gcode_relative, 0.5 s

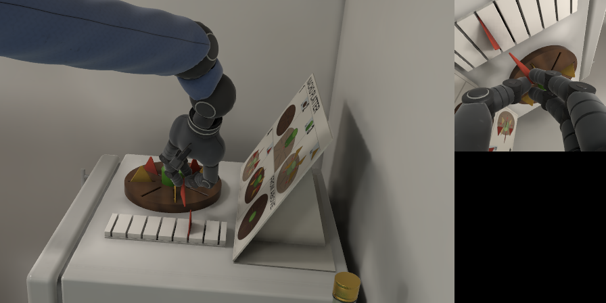R 731 -42 106, -20 52 -83, -84 34 41, 0, tips 0 -10 176, 15 7 178, -15 8 178. Camera 839 -1067 607, -3 92 -39, 100 6 6

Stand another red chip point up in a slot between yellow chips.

G91 G1 X14.1 Y84.7 Z-3.2 A-0.1 B0.7 C27.7 S0.0
